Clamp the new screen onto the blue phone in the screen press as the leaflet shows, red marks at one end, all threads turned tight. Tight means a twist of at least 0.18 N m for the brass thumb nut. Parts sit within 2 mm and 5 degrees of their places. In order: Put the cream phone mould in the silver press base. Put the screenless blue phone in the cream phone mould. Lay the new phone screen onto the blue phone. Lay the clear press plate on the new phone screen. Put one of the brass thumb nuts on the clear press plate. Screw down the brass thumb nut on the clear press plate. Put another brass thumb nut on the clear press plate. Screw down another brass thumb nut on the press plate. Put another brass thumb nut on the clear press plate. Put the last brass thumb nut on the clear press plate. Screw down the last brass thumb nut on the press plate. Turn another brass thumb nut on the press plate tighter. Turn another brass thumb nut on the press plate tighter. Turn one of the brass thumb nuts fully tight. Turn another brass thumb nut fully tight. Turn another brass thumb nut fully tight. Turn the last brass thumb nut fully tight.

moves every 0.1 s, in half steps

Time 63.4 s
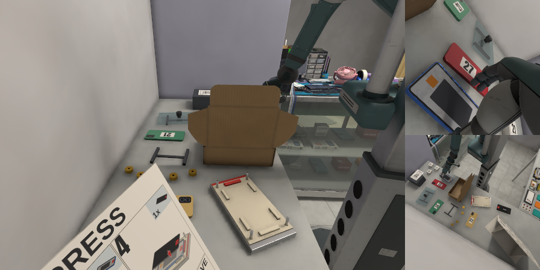C528 R550599478498598519402494521084t515497624i521597625m504596625e613467451

R490540503
R497530502499500498500
R500516500
R502506499500500500500
hold
hold
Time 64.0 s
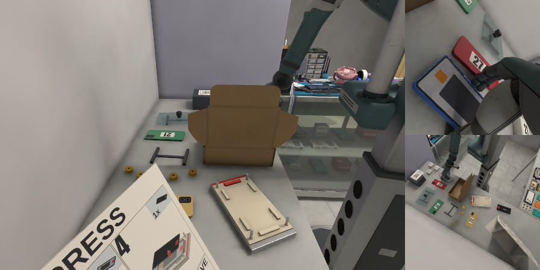C528 R549605479501598518402497521084t515497624i521597625m504596625e609472453

Rt500505500i500494500m500495500
hold
Rt500505500i500494500m500495500
Rt500505500i500494500m500495500
Rt500505500i500494500m500495500
Rt500501500i500499500m500495500
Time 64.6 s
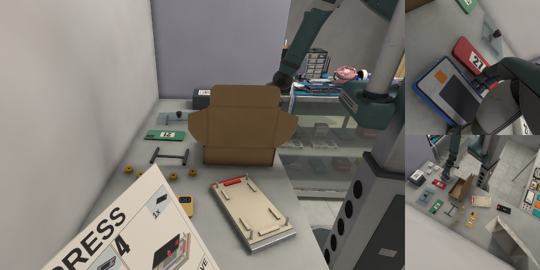C528 R549605479501598518402497521071t515502624i521589625m504589625e609472453

Rt500504500i500497500m500499500
Rt500512501i500493501m500498500
Rt501520500i500488500m500495500
Rt501520499i500487500m500494499
hold
Rt501519499
R498494501
R498474501
R500448500
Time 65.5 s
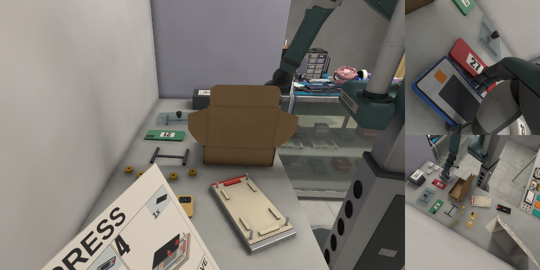C528 R549602479501598518402497521069t515505624i521588625m504589625e610471452

R502422499
R502402499
R500394500
R502394499
R500394500
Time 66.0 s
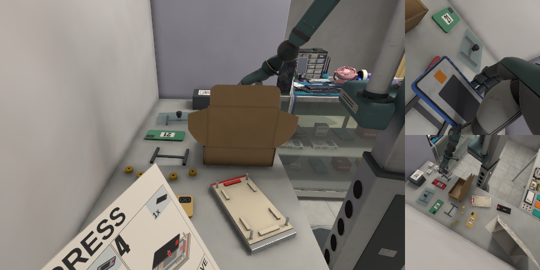C528 R549576479501598518402497521069t515505624i521588625m504589625e624456446

R500394500
R500394500
R501394502
R501394502
R500394500
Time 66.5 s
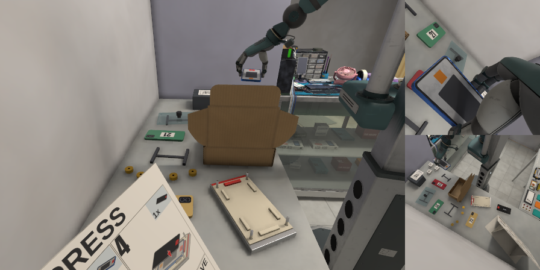C528 R549549479501598518402497521069t515505624i521588625m504589625e641445438

R500394500
R498398497
R487414473500494500500
R473438444500486500500
R463464420500482500500
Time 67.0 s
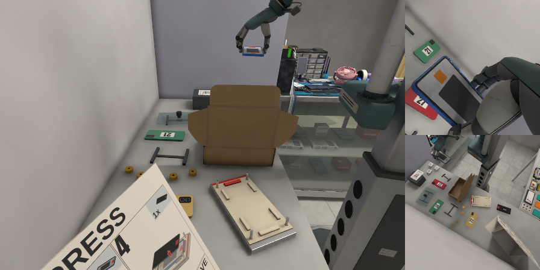C528 R546527471500598518401497514069t515505624i521588625m504589625e651442433

R465484410500480500500
R469494414500480500500
R476498422500484500500
R481500439498488501500
R487500457500492500500
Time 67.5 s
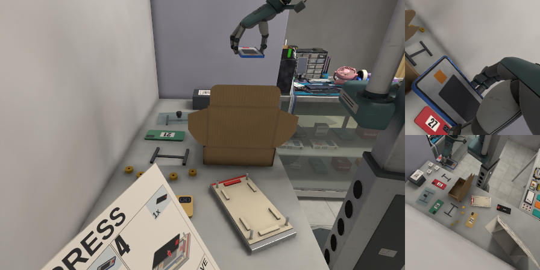C528 R539526454497598518400497501069t515505624i521588625m504589625e650442429

R494500478
R499498489500498500500
hold
hold
B499500501
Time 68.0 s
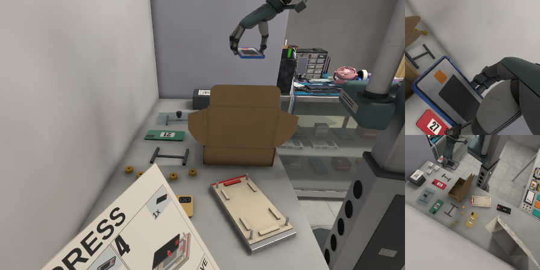C528 R538526451497598518400497498069t515505624i521588625m504589625e649442429

B493500509
B483500524
B470499541
R498500492 B460498556
B452497565
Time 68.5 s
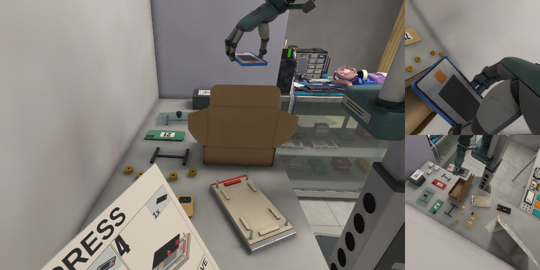C528 R531526420495598517401497485069t515505624i521588625m504589625e645442416

R501498497 B449497568
B450497567
B454497563
B462498553
B472499537
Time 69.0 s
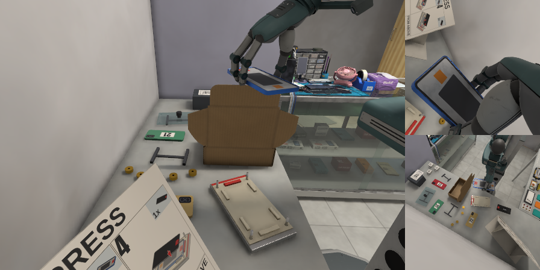C528 R530526366491598516407497464069t515505624i521588625m504589625e641442386

B485499520
R501498508
hold
hold
hold
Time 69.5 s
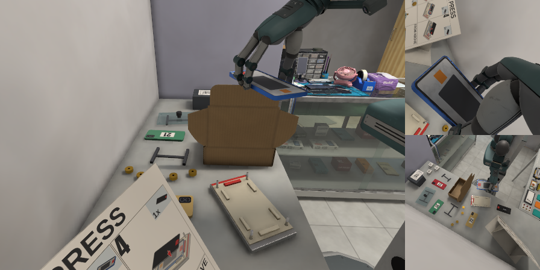C528 R530526362491598515408497462069t515505624i521588625m504589625e641442382

hold
hold
R500500502
hold
hold
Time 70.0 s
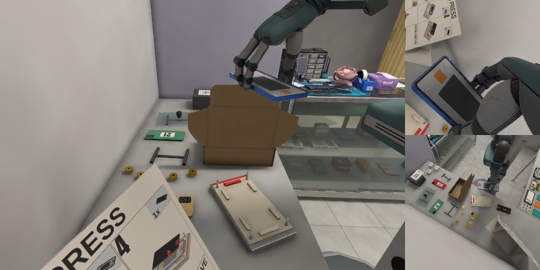C528 R530526361491598515408497462069t515505624i521588625m504589625e641442382

hold
R500520488498500500500 B500500500
R499544478496500501500
R499574482
R499596494
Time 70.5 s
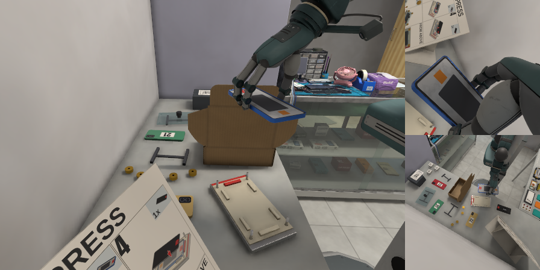C528 R530537358490599514408496462069t515505624i521588625m504589625e637443381

R500608500
R500610500
R502610498
R502608500
R502608500
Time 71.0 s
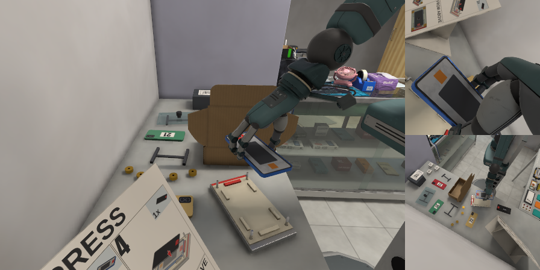C528 R530566358490599514408496462069t515505624i521588625m504589625e621450378

R502606500
R502596500
R500582500
R500560500
R500540500
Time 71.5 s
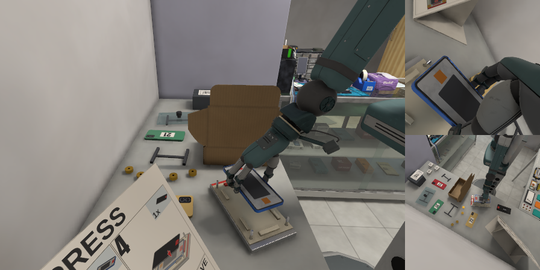C528 R530588358490599514408496462069t515505624i521588625m504589625e606461375

R502518500
hold
hold
hold
R500516500
R502532500
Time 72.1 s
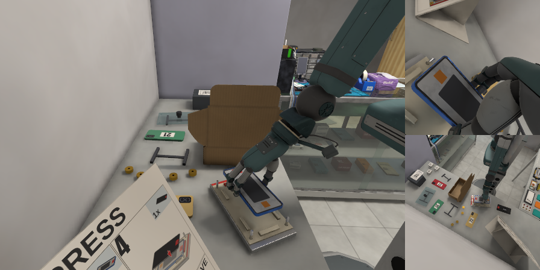C528 R530590358490599513408496462069t515505624i521588625m504589625e604463374

R502540500498502500500
R502538500
R502532500
R502522500
R500510500
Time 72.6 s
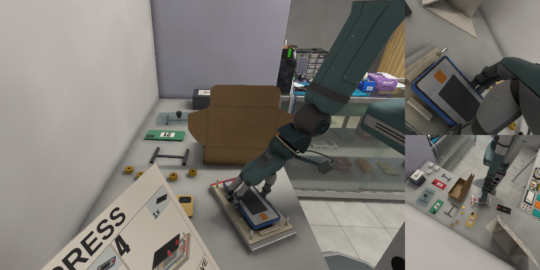C528 R530600358490599513407496463069t515505624i521588625m504589625e599469373

hold
hold
R502502500500500498500
R502504500
R502504500
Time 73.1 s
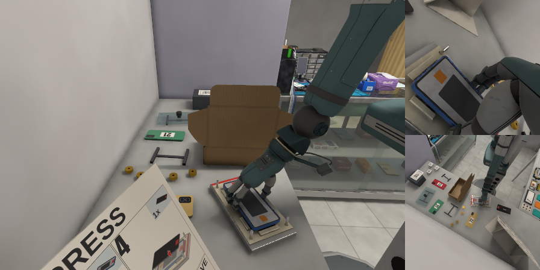C528 R530601358491599513407497463069t515505624i521588625m504589625e598470373

R500504500
Rt500519499i498487499m501494500
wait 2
Rt500510500i500494500m500497500
R502502500t501500500i501500500m499500500
Rt500498500i501502500m500502500
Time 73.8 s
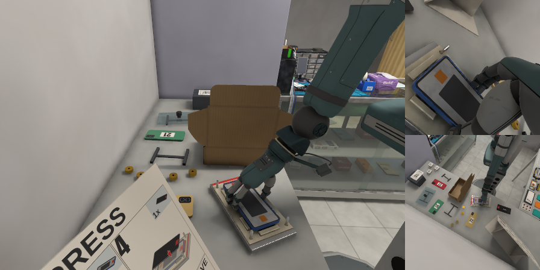C528 R530601358491599513407497463070t515504624i521589625m504589625e598471373

Rt500496500i500504500m500504500
Rt500494500i500507500m500507500
Rt501493500m500505500
Ri500503500
R500500500t501497500
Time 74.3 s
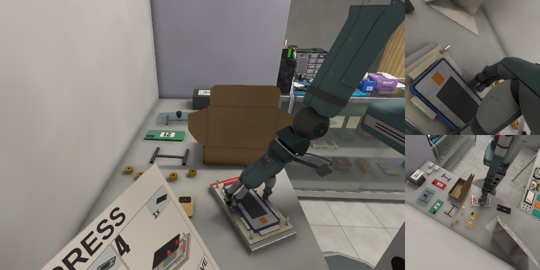C528 R530602358491599513407497463084t515496624i521596625m504596625e598471373

R500490500
R500470500
R500452500t500502500
R500444500
R500454500
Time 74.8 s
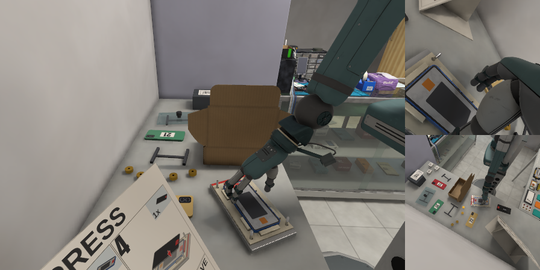C528 R530593358491599513407496463084t516497624i521596625m504596625e603465374

hold
hold
R500500500
hold
R504490499498502502500t499501500i500499500m500499500
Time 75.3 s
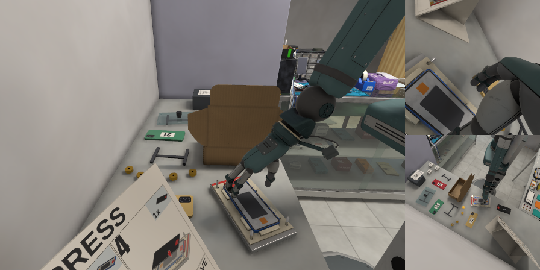C528 R530590358491599513407497463083t516497624i521596625m504596625e604463374

R506474501497504505500
R512468500492506511500
R520474499486510516500t500501500
R526484498483512521500
R526490498481512521500
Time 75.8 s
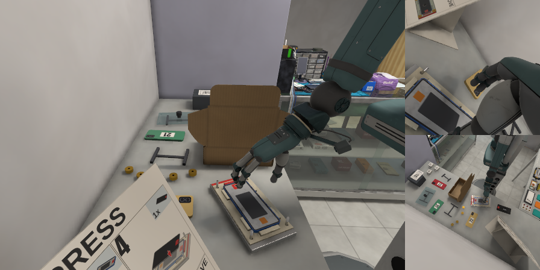C528 R534584358481598505406483470081t515499624i521595625m504595625e609459375

R528496500479512521500
R528500500479512521500
R526502500480510519500
R522502499482508517500
R516502500486506512500
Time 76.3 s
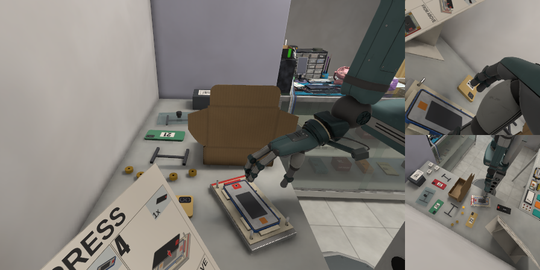C528 R540584357463593491409462484081t515499624i521595625m504595625e607461374

R512500500489504510500
R508500501
R504502499498500502500
hold
R500500500
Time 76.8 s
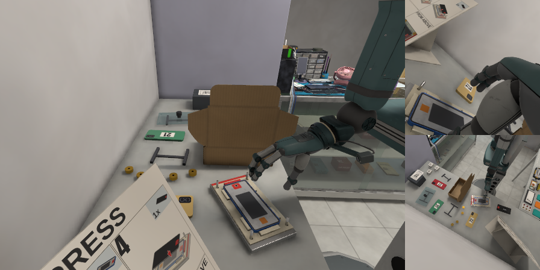C528 R541584357459590487410457488081t515499624i521595625m504595625e605462374

hold
B497500500
B488500500
B475500500
B461500499
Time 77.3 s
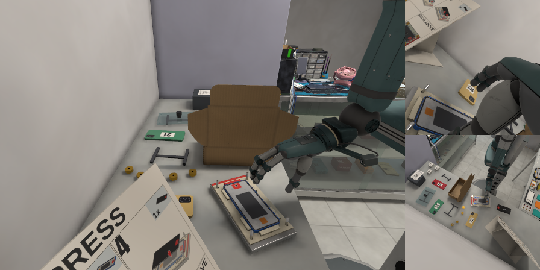C528 R542584352459590487410458488081t515499624i521595625m504595625e606462369

B450500499
B442500499
B437500499
B435500499
B436500499
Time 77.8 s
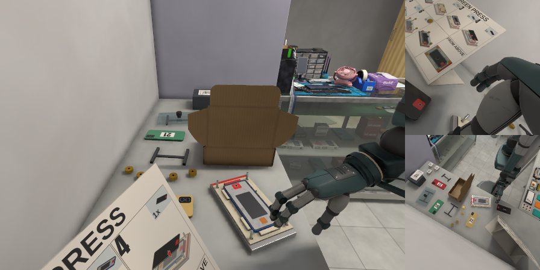C528 R546584322459590487410458488081t515499624i521595625m504595625e610462340

B440500499
B448500500
B458500500
B470500500
B483500500
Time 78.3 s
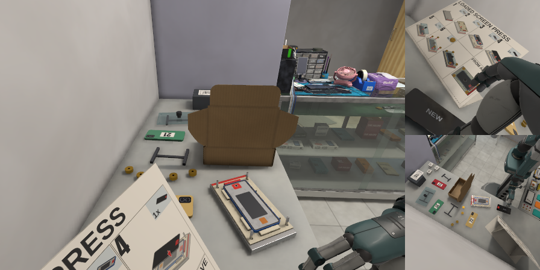C528 R549584297459590487410458488081t515499624i521595625m504595625e613462315

hold
hold
hold
hold
hold
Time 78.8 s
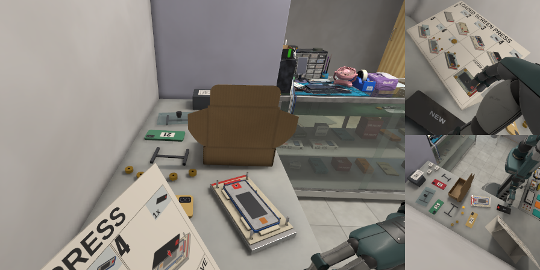C528 R549584296459590487410458488081t515499624i521595625m504595625e613462314

hold
hold
R493510497501500492500
R485520496504500483500
R477526495505500479500
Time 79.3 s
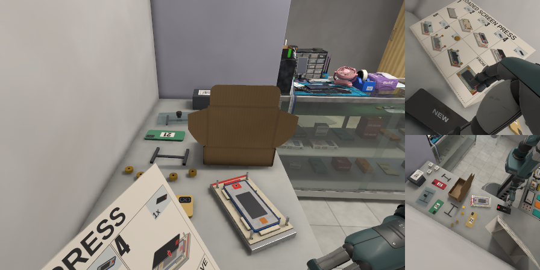C528 R548586296464593488408463488081t515499624i521595625m504595625e613462313

R475528495505500477500
R477530495505500477500
R477532495505500477500
R475534493507498477500
R475536493507498477500
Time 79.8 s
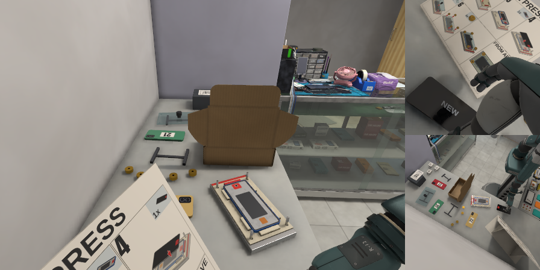C528 R543594295482598492403481486081t515499624i521595625m504595625e610466313

R479542495505500477500
R481544497503500481500
R490540499503500490500
R496532501
hold
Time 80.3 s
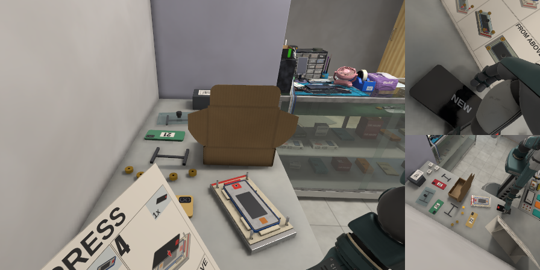C528 R539605294498600495401497485081t515499624i521595625m504595625e604473311

R500504500
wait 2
R502500500
hold
R502500500
hold
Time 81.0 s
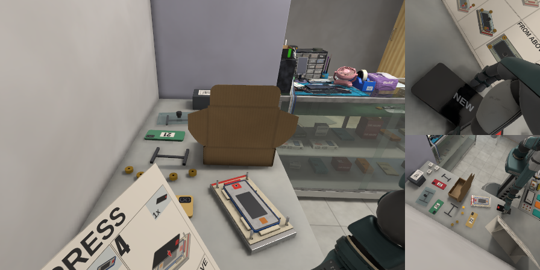C528 R539606294497600495401497485081t515499624i521595625m504595625e603474311

hold
Rt499509501i501495501m500495500
Rt498509501m499496500
Rt498509501i501495501m499496501
Rt499509500i500495500m499497500
Rt500509500i500495500m500496500
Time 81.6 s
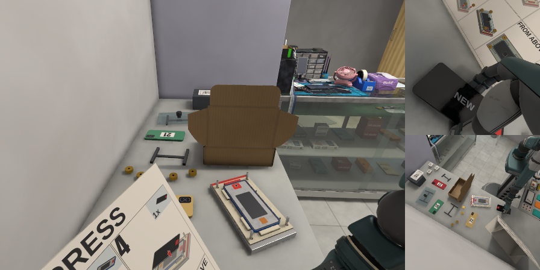C528 R539606294497600495401497485067t513508625i522590626m503590626e603474311

Ri500495500m500496500
Rt500508500m500496500
Ri500495500
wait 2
R500498500
R500494500
R500488500
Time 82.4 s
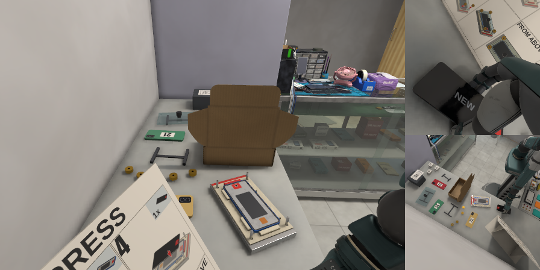C528 R539605294497600495401497485066t513508625i522589626m503590626e604473311

R502482500
R502472500
R502460502
R509442509500502500500
R519430518498504500500
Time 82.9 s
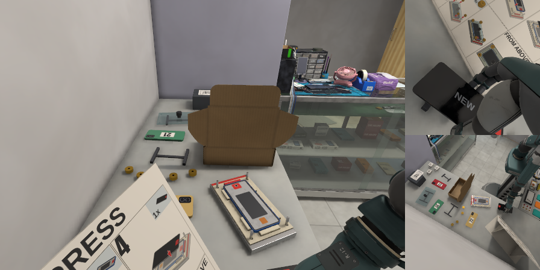C528 R540595295497600495401496486066t513508625i522589626m503590626e609467313

R535446531498506500500
R544470540500508500500
R540490537500508500500
R528496526
R514500514500502500500
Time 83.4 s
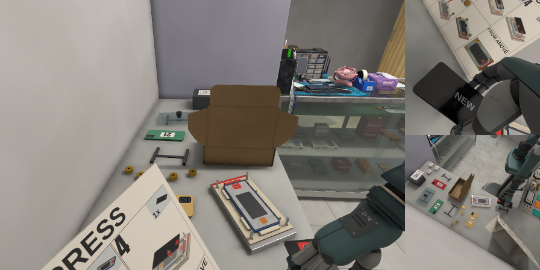C528 R549589303496600495400496492066t513508625i522589626m503590626e617458317

hold
R500500502
hold
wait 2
B502500501
B509500504
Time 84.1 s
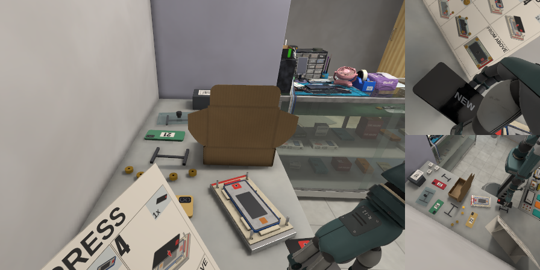C528 R549589303496600495400496492066t513508625i522589626m503590626e617458317

B520500509
R501500504 B532500515
B541501520
B550501525
R500500498 B557502527
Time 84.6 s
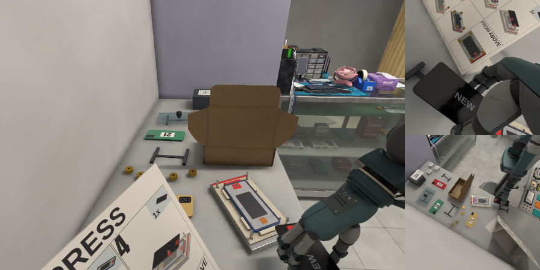C528 R548589312497600495401496487066t513508625i522589626m503590626e614458331

R500500500 B563502529
B567502531
B570502531
B570502533
B569502532
